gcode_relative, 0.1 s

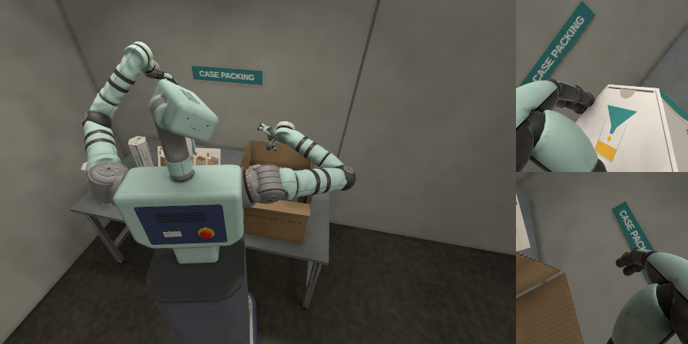R 467 -275 526, 42 0 -91, 79 50 37, 81, tips 13 -31 89, 18 110 90, 4 111 91. L 481 139 752, 0 1 -100, -92 39 1, 81, tips 13 20 99, 17 -92 102, 4 -91 105. Base. Camera -526 -190 1157, 77 -3 -64, -4 -100 0

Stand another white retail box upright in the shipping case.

T1 G91 G1 X0.4 Y-0.3 Z-0.2
T2 G91 G1 X19.2 Y-8.3 Z0.4 A0.0 B0.1 C3.5 S80.6
T2 M100 (thumb) -0.3 1.6 0.2
